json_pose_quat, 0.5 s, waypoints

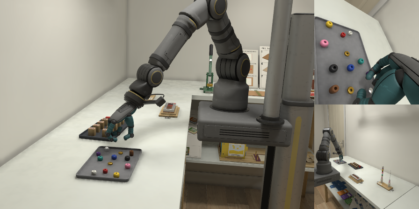R 399 358 842, 0 0 -100, 76 65 0, 12, tips 14 21 90, 15 55 91, 6 36 62. Base. Camera 182 1262 1174, 12 -97 -23, -99 -13 3
{"arm": {"position": [0.399, 0.358, 0.842], "rotation": [0.000, 0.417, 0.909, -0.001], "gripper": 0.012, "thumb": [0.014, 0.021, 0.090], "index": [0.015, 0.055, 0.091], "middle": [0.006, 0.036, 0.062]}, "base": [0.000, 0.000, 0.000]}

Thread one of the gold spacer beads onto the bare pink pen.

{"arm": {"position": [0.398, 0.358, 0.799], "gripper": 0.011, "thumb": [0.014, 0.022, 0.091], "index": [0.014, 0.056, 0.092], "middle": [0.006, 0.036, 0.063]}}
